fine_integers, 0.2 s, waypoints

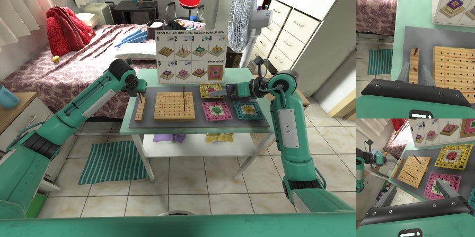R 588 -185 179, 48 66 -58, 54 -74 -41, 110. L 705 181 86, 47 -5 -88, -11 -99 0, 34. Base. Camera 133 -1 557, 65 -1 -76, -2 -100 0
58821,-18461,17915,-22943,-4992,-9015,11000,70534,18125,8570,30203,-1729,7527,3396,0,0,0

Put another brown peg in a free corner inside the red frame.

58817,-18451,17915,-22947,-4996,-9015,11000,70550,18144,8308,30197,-1729,7530,3396,0,-1,-3
